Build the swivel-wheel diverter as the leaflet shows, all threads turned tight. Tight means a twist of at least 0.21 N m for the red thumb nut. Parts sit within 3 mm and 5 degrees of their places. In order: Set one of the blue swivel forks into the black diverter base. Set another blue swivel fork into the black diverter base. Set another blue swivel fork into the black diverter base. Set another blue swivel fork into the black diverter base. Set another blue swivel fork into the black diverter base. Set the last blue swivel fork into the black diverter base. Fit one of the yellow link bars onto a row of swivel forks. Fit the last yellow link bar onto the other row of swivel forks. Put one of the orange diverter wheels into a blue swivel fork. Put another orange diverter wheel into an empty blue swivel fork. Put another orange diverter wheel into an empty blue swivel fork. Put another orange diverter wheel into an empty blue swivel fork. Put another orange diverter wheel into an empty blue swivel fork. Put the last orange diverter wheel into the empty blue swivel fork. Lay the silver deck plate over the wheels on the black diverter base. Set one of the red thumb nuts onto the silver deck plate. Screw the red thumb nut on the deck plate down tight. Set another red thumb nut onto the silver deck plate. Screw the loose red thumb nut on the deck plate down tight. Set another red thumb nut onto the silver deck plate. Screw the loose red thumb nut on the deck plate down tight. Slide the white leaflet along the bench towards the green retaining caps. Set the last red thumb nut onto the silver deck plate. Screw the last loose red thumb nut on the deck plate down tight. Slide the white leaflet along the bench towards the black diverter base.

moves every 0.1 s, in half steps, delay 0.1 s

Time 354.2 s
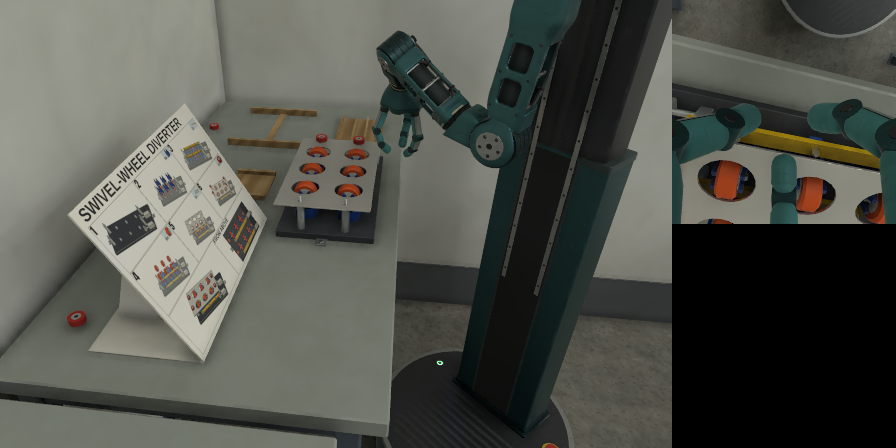C533 R541632527500600501461500408036t500473652i523514652m477513652e577602470

B443500501
B450500501
B460500500
B473500500
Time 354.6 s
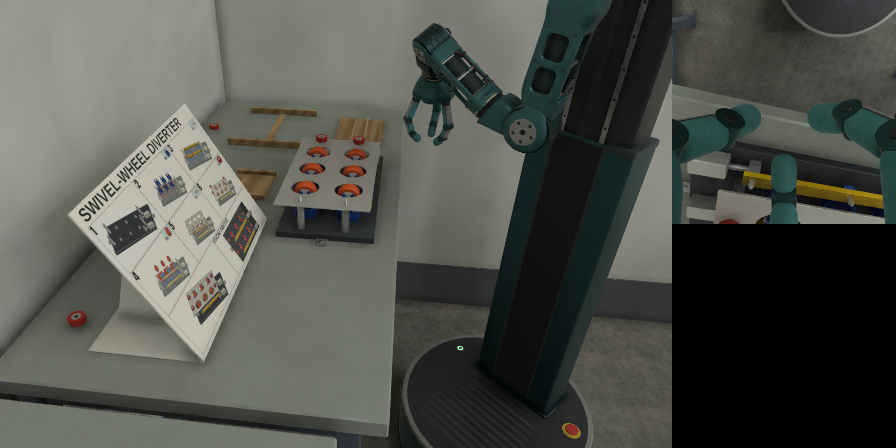C533 R559632542499600500461500408036t500473652i523514652m477513652e596602486

B488500500
B498500498
B501500493
B501500487
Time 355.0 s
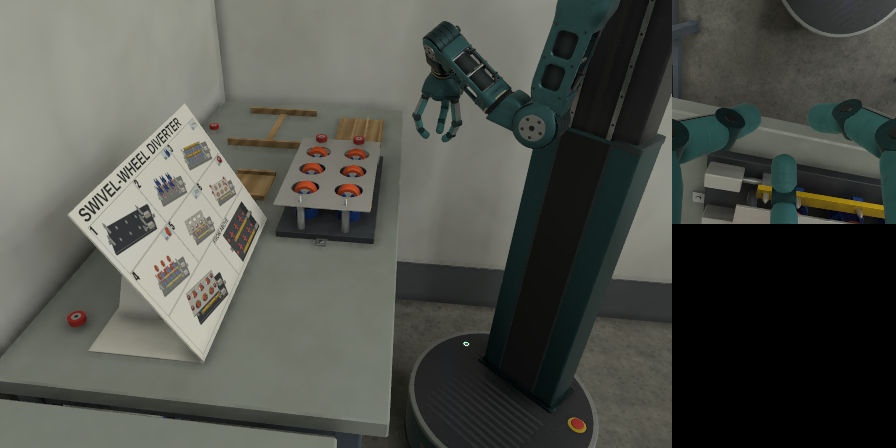C533 R563632545499600500461500408036t500473652i523514652m477513652e602602490

B500500480
B500500474
R505500505 B500500469
B500500464
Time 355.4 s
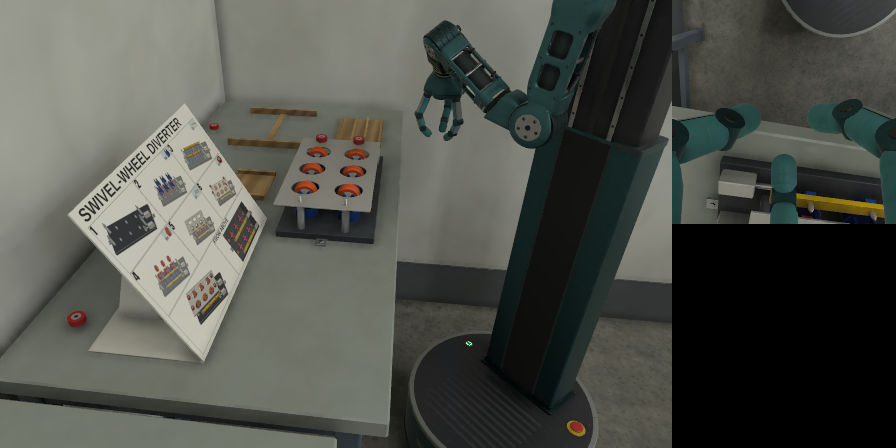C533 R566632549500600501455500411036t500473652i523514652m477513652e601602491

B500500459
B500500453
B500500448
B500500444
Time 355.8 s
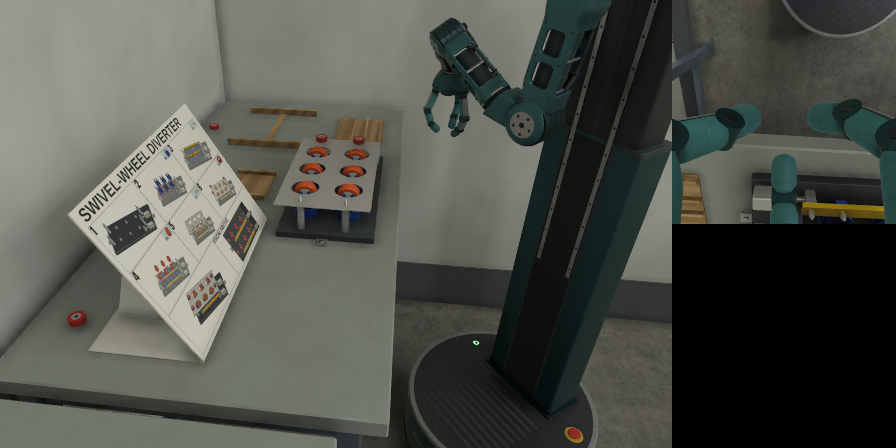C533 R572632555500600501444501417036t500473652i523514652m477513652e600602494

B500500440
B500500435
B500500431
B500500428
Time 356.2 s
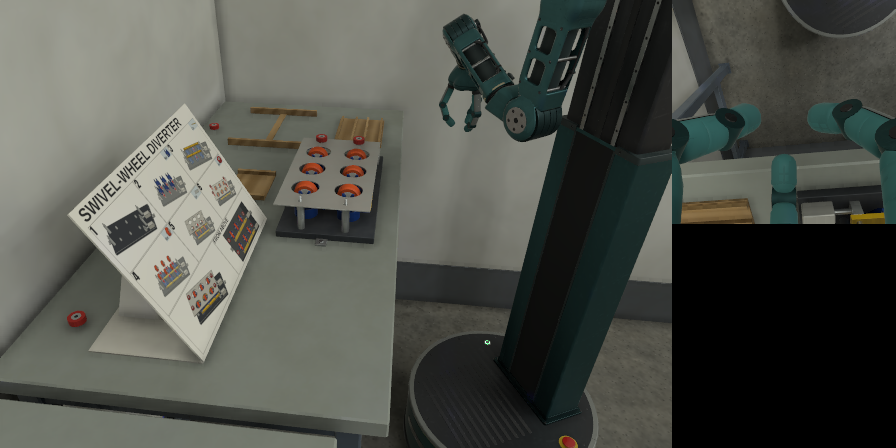C533 R584632564500600501430500429036t500473652i523514652m477513652e600602498

B500500425
B500500421
B500500419
B500500417
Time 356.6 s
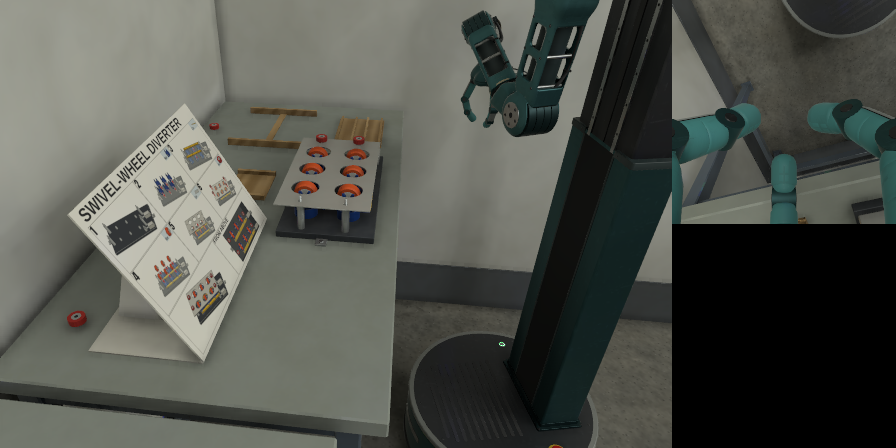C533 R599632571500600501416500446036t500473652i523514652m477513652e601602503

B500500415
B500500413
B500500412
B500500411
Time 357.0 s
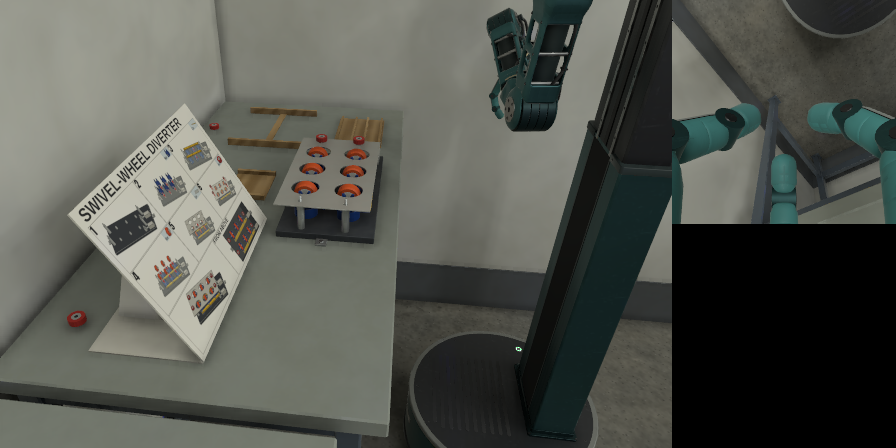C533 R618632574500600501405500469036t500473652i523514652m477513652e602602508

B500500411
B500500412
B500500412
B500500412
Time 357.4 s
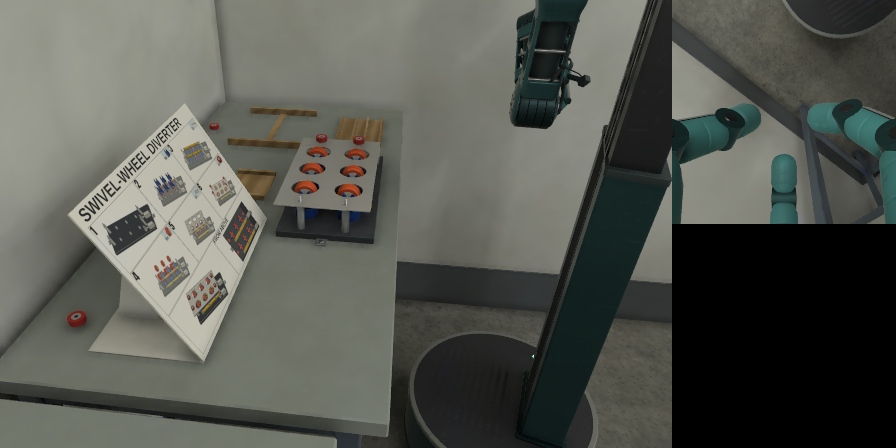C533 R638632573500600501400500494036t500473652i523514652m477513652e606602513

B500500413
B500500415
B500500417
B500500420
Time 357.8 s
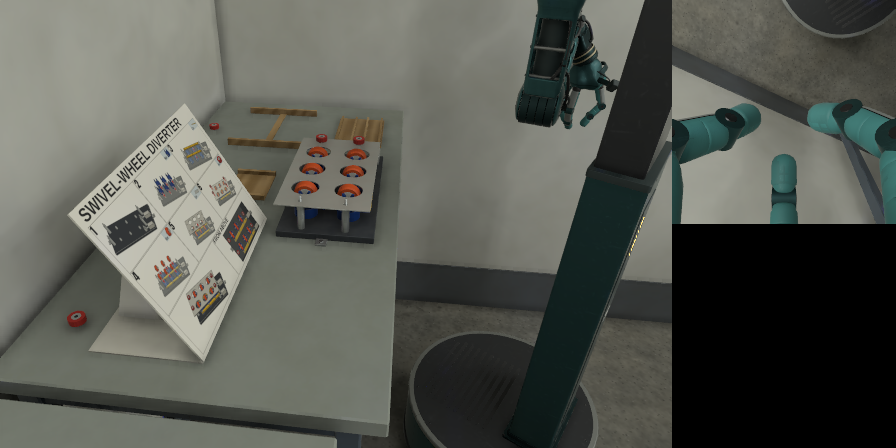C533 R656632567500600501402500520036t500473652i523514652m477513652e610602517

B500500423
B500500426
B500500429
B500500432
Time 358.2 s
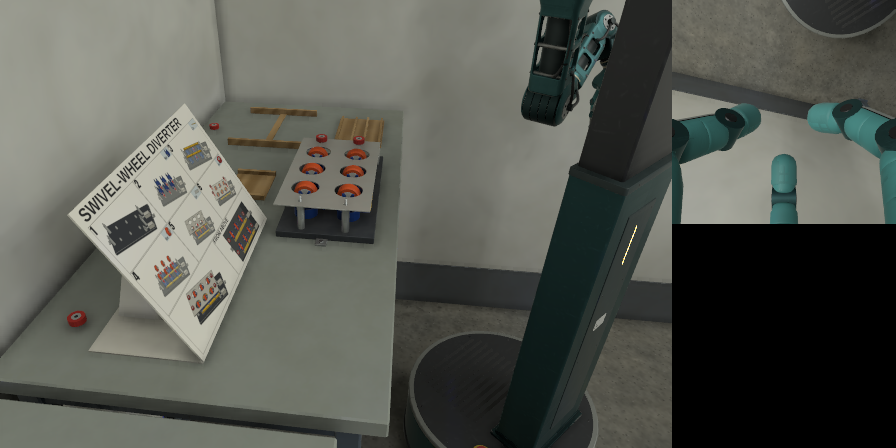C533 R671632557501600500409500541036t500473652i523514652m477513652e615602519

B500500437
B500500441
B500500446
B500500451
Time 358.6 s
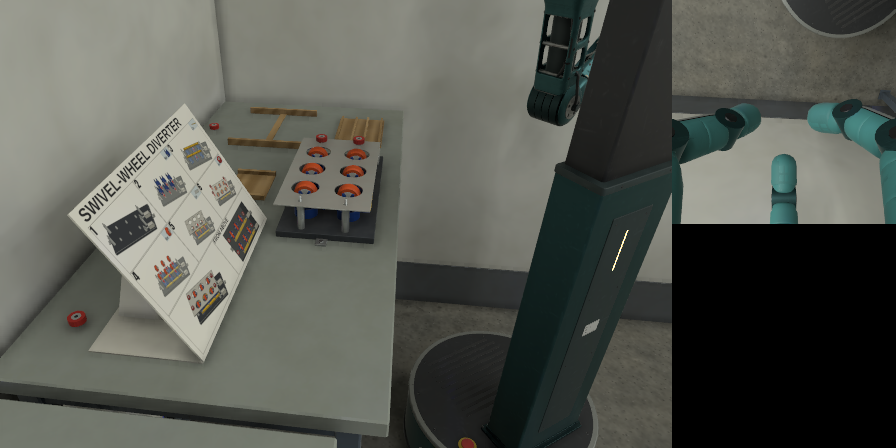C533 R681632547501600500418500557036t500473652i523514652m477513652e619602520

B500500456
B500500461
B500500467
B500500472
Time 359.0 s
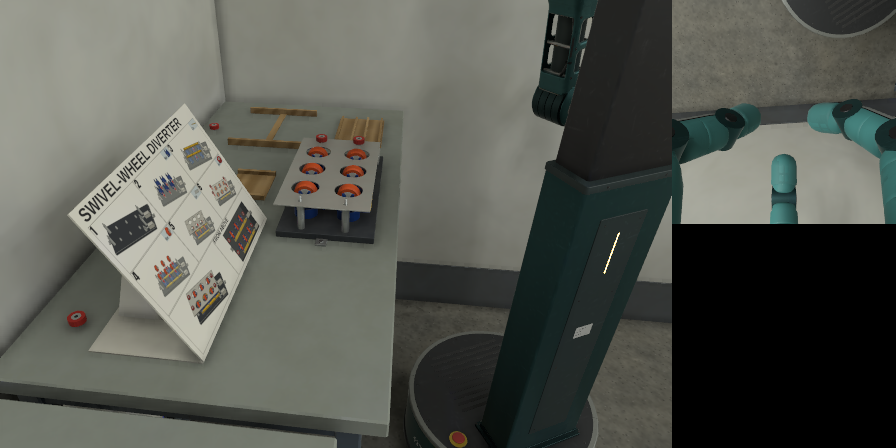C533 R687632540501600500426500567036t500473652i523514652m477513652e622602521

B500500478
B500500483
R498500502 B500500489
hold
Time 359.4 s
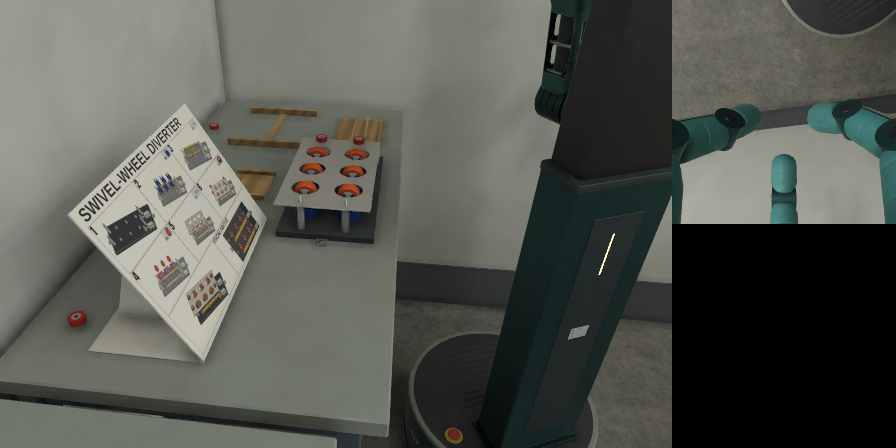C533 R689632536501600500430500571036t500473652i523514652m477513652e623602521

B502500502
B506500510
B512500520
B518500530
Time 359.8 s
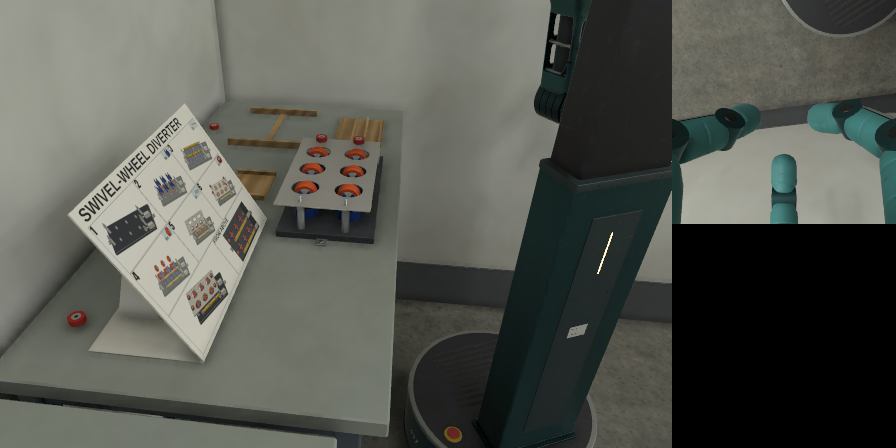C533 R688632538501600500429500570036t500473652i523514652m477513652e623602522

B524500538
B529501545
B534501553
B538502559
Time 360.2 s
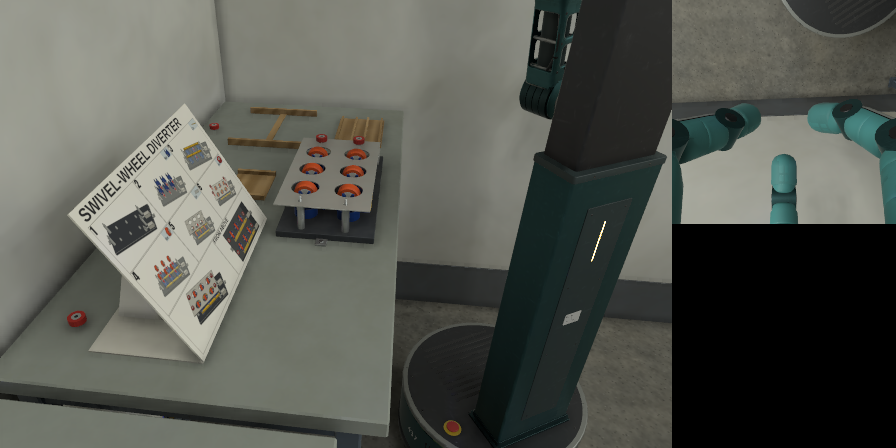C533 R680632555501600500421500562036t500473652i523514652m477513652e617602530

B542502566
B545503571
R496500503 B548503575
B550504579
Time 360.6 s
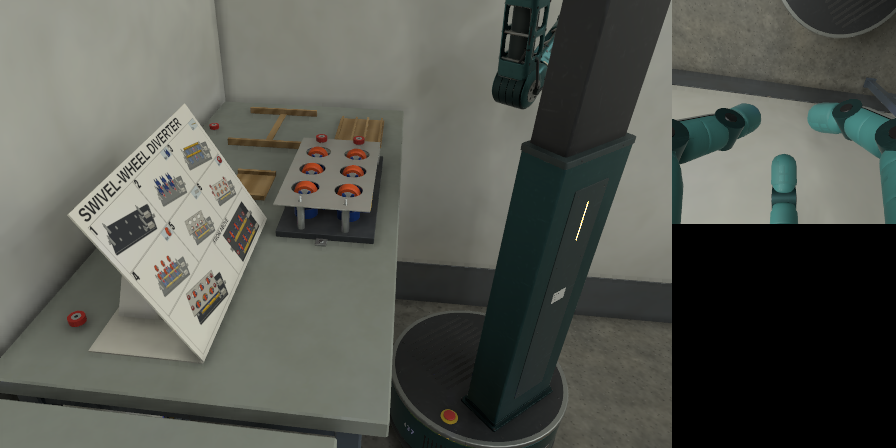C533 R661632582501600500411500545036t500473652i523514652m477513652e605602545

B553504582
B554504584
B555504585
B554505585
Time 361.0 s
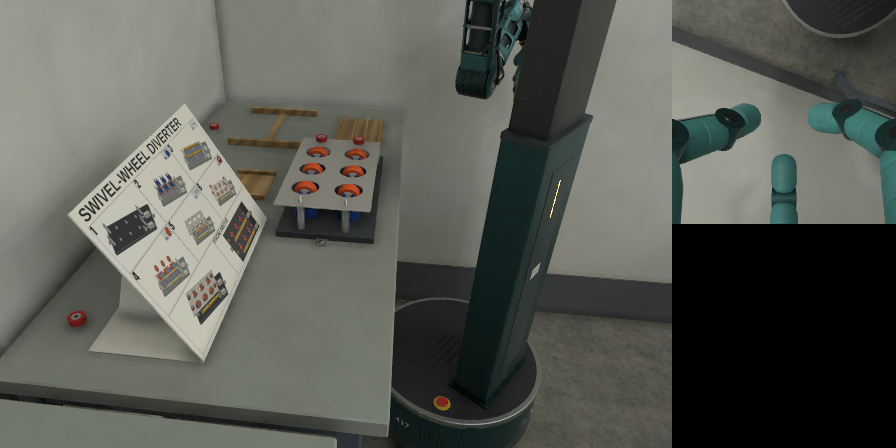C533 R630632609500600500403500523036t500473652i523514652m477513652e586602560

B554505584
R500498498 B553504581
B552504577
B550504576
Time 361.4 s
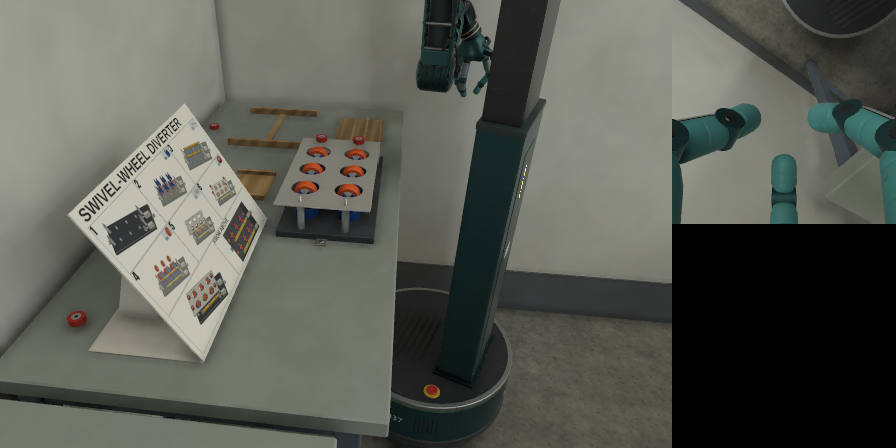C533 R594632629500600500400500498036t500473652i523514652m477513652e563602570

B546504572
B542503565
B539503558
B535503552
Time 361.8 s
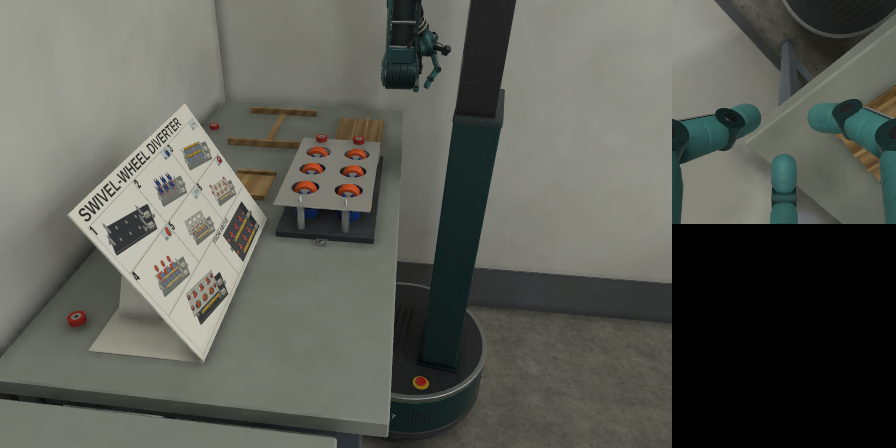C533 R559632638501600501403501478036t500473652i523514652m477513652e541602573

B531502546
B525502537
R504500499 B520501529
B514501522
